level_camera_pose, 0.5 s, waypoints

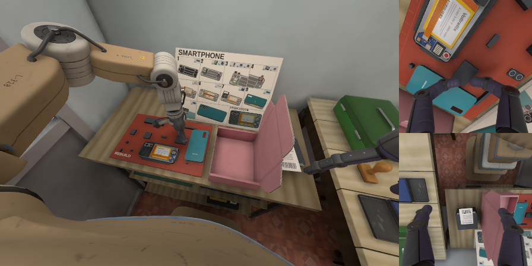R 289 268 91, 0 100 0, -97 0 25, 126, tips 0 -74 146, 0 74 147. L -81 513 355, 4 100 -2, -45 4 89, 13, tips 0 15 130, 0 -15 131. Base. Camera 544, 0 80 59, 100 0 0
R572567273500600500403500525126t500500500i500500500 L480628339504600498455504589013t500500500i500500500 B500500500

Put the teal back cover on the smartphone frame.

R573567273 L505628348507600498516501599013i500501500
